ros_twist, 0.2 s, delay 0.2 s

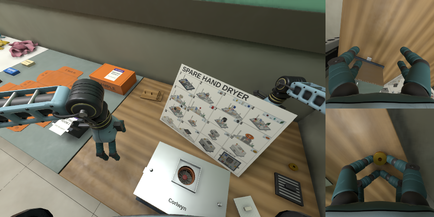R 532 -503 836, 0 0 -100, 57 -82 0, 22, tips 18 -19 130, 19 20 130, -19 6 126, -19 -6 126. L 322 168 967, 0 0 -100, 100 0 0, 87, tips 19 52 132, 19 -52 131, -19 -51 131, -19 52 131. Base. Camera 130 0 1393, 63 1 -78, 1 -100 0

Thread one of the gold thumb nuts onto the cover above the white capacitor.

right_twist: {linear: {x: -0.042, y: 0.104, z: 0.194}, angular: {x: 0.00, y: 0.00, z: 0.42}}
right_gripper: {position: 0.008}
right_thumb: {thumb_x: 0.000, thumb_y: 0.000, thumb_z: 0.000}
right_index: {index_x: 0.000, index_y: 0.000, index_z: 0.000}
right_middle: {middle_x: 0.000, middle_y: 0.000, middle_z: 0.000}
right_ring: {ring_x: 0.000, ring_y: 0.000, ring_z: 0.000}
left_twist: {linear: {x: 0.000, y: -0.002, z: 0.000}, angular: {x: 0.00, y: 0.00, z: 0.00}}
left_gripper: {position: 0.087}
left_thumb: {thumb_x: 0.000, thumb_y: 0.000, thumb_z: 0.000}
left_index: {index_x: 0.000, index_y: 0.000, index_z: 0.000}
left_middle: {middle_x: 0.000, middle_y: 0.000, middle_z: 0.000}
left_ring: {ring_x: 0.000, ring_y: 0.000, ring_z: 0.000}
cmd_vel: {linear: {x: 0.000, y: 0.000}, angular: {z: 0.00}}
